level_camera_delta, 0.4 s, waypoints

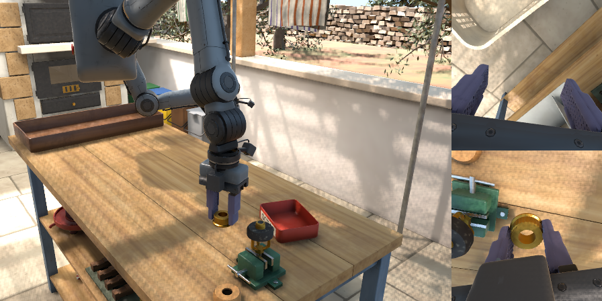R -3 460 802, -1 100 0, -88 -1 48, 40. L 38 591 1750, 8 100 -4, -30 -1 -95, 94. Camera 1370, 0 36 93, 100 -1 0

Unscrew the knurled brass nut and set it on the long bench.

R486569511500583500490 L500500500
